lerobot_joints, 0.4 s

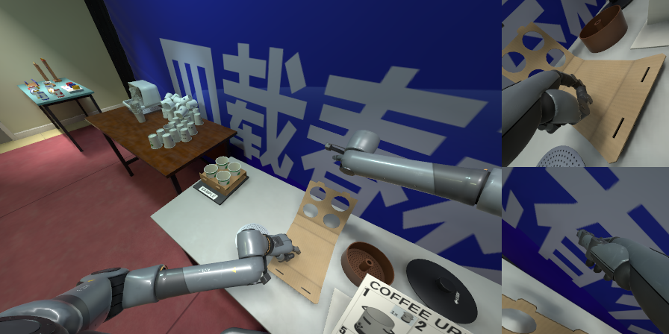R joints 76 68 -89 95 58 -63 86, 677 -302 229, -6 3 -100, 87 -49 -7, 0, tips 67 95 79, 27 81 105, 6 85 111, -16 79 105. L joints 21 32 -69 112 16 -47 21, 398 -77 43, 4 -9 -100, -50 86 -10, 0, tips 35 -77 95, 30 -110 121, 6 -40 65, -13 -38 60. Torso joints 661. Base. Camera 135 10 708, 75 9 -66, 12 -99 0
{"right_j1.pos": 76.1, "right_j2.pos": 68.5, "right_j3.pos": -89.3, "right_j4.pos": 95.4, "right_j5.pos": 57.7, "right_j6.pos": -62.5, "right_j7.pos": 85.8, "right_grip.pos": 0, "right_thumb_x.pos": 66.9, "right_thumb_y.pos": 94.9, "right_thumb_z.pos": 79.4, "right_index_x.pos": 27.2, "right_index_y.pos": 80.6, "right_index_z.pos": 104.7, "right_middle_x.pos": 5.6, "right_middle_y.pos": 85.0, "right_middle_z.pos": 110.8, "right_ring_x.pos": -15.8, "right_ring_y.pos": 79.1, "right_ring_z.pos": 105.0, "left_j1.pos": 20.7, "left_j2.pos": 32.2, "left_j3.pos": -69.0, "left_j4.pos": 111.9, "left_j5.pos": 16.4, "left_j6.pos": -46.6, "left_j7.pos": 20.8, "left_grip.pos": 0, "left_thumb_x.pos": 35.3, "left_thumb_y.pos": -76.9, "left_thumb_z.pos": 94.7, "left_index_x.pos": 29.5, "left_index_y.pos": -110.0, "left_index_z.pos": 120.7, "left_middle_x.pos": 5.6, "left_middle_y.pos": -40.2, "left_middle_z.pos": 65.0, "left_ring_x.pos": -13.0, "left_ring_y.pos": -37.7, "left_ring_z.pos": 59.7, "t1.pos": 661.0, "forward.pos": 0.0, "left.pos": 0.0, "turn_left.pos": 0.0}

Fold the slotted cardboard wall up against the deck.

{"right_j1.pos": 76.1, "right_j2.pos": 68.4, "right_j3.pos": -89.3, "right_j4.pos": 95.4, "right_j5.pos": 57.6, "right_j6.pos": -62.5, "right_j7.pos": 85.9, "right_grip.pos": 0, "right_thumb_x.pos": 67.4, "right_thumb_y.pos": 95.0, "right_thumb_z.pos": 79.1, "right_index_x.pos": 27.5, "right_index_y.pos": 81.0, "right_index_z.pos": 104.3, "right_middle_x.pos": 5.6, "right_middle_y.pos": 84.3, "right_middle_z.pos": 110.8, "right_ring_x.pos": -15.8, "right_ring_y.pos": 78.6, "right_ring_z.pos": 105.8, "left_j1.pos": 9.3, "left_j2.pos": 40.3, "left_j3.pos": -71.9, "left_j4.pos": 125.7, "left_j5.pos": 5.8, "left_j6.pos": -51.0, "left_j7.pos": 23.7, "left_grip.pos": 0, "left_thumb_x.pos": 34.5, "left_thumb_y.pos": -76.9, "left_thumb_z.pos": 94.6, "left_index_x.pos": 29.8, "left_index_y.pos": -109.4, "left_index_z.pos": 120.7, "left_middle_x.pos": 5.6, "left_middle_y.pos": -40.3, "left_middle_z.pos": 64.9, "left_ring_x.pos": -12.8, "left_ring_y.pos": -37.8, "left_ring_z.pos": 58.8, "t1.pos": 661.1, "forward.pos": 0.0, "left.pos": 0.0, "turn_left.pos": 0.0}
